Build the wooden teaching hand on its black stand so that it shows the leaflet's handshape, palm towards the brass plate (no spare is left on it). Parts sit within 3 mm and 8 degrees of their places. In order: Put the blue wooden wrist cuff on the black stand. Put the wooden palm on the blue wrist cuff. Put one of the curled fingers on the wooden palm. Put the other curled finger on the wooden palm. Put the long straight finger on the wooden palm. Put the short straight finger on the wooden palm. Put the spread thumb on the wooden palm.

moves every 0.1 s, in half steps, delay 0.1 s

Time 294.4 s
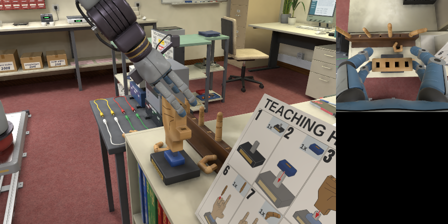C524 R504568412554582521538499407081t518451647i518548647m482551646r482449647e406448406

R500522500m500473498
R500514500r500527498
R500508500
Rm500472497r500528497
hold
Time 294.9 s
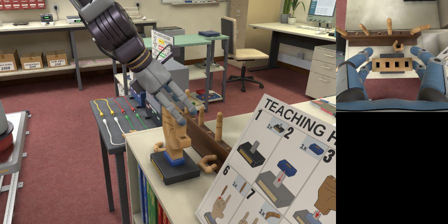C524 R504573412554582521537499407081t518451647i518548647m482551646r482449647e410450406

Rm500471497
Rr500529497
hold
Rm500470497
Rt500495500i500505500m500474498r500525498
Rt500492500i500509500m500478500r500521500
Rt500489500i500511500m500483501r500517501
Rm500485502r500515502
Ri500505500m500486502r500513502
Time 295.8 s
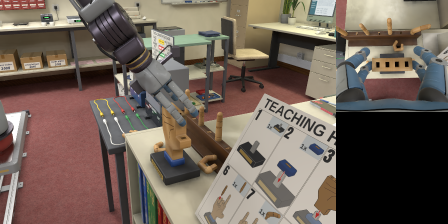C524 R504573412554582521537499407099t518442647i518557647m482551647r482449647e410450406

Rm500488502r500512502
R500500500m500489501r500510501
Rm500491501r500509501
Rm500493501r500507501
Rm500494501r500505501
Rm500496500r500504500
Rm500497500r500502500
Rm500499500r500501500
Rm500500499r500499500
Rm500502499r500498499
Rm500503499r500497499
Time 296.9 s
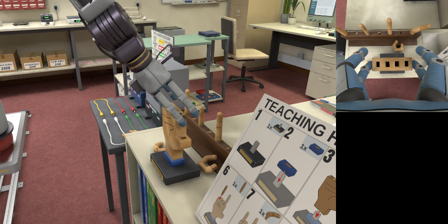C524 R504573412554582521537499407105t518440647i518560647m482553648r482447648e410450406

Rm500504500r500496499
Rt500499500i500501500m500506499r500493499
Rt500497500i500503500m500507499r500493499
hold
Rm500504500r500497500
hold
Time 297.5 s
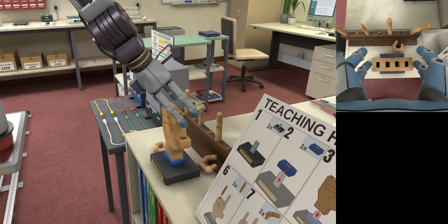C524 R504573412554582521537499407109t518437647i518562647m482561647r482439647e410450406

Rr500499500
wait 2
R498492500
R494482498
R492472496
R490468496t500502500i500499500m500499500r500502500
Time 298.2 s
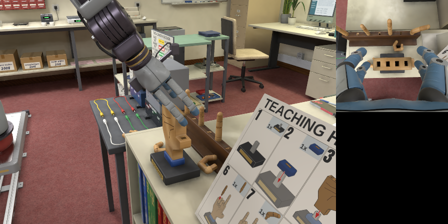C524 R504571412554582521538499407110t518437647i518563647m482563647r482437647e408449406

R488466504498504500500t500506500i500496500m500495500r500505500
R487472517498506500500t500509500i500492500m500492500r500508500
R485480533498508498500t500511500i500490500m500489500r500510500
R482486547496512496500t500508500i500489500m500489500r500511500
R476490561496516494500t500506500i500490500m500490500r500505500
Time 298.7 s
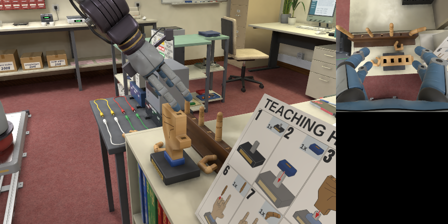C524 R500563416556581517533497405092t518447647i518555647m482554647r482446647e397446410

R473496569498516494500t500504500i500496500m500495500r500505500
R471508569498516494500t500502500i500500499m500499500r500501500
R471520565498516494500i500490500m500490500r500512500
R472534559498518496500t500497500i500499500m500499500r500501500
R474546549498518498500t500501500i500499500r500501500
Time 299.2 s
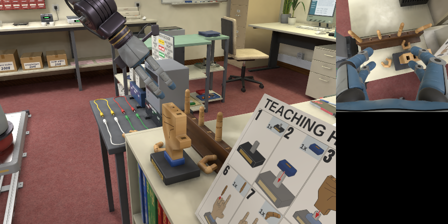C524 R493565433562578505517493402078t518451647i518545647m482544647r482455647e394445417

R479558537496520498500t500503500i500498500m500499500r500501500
R483568525496520496500i500501500m500502500r500499500
R489574514498522494500
R492576504502522492500
R498578494504522490500
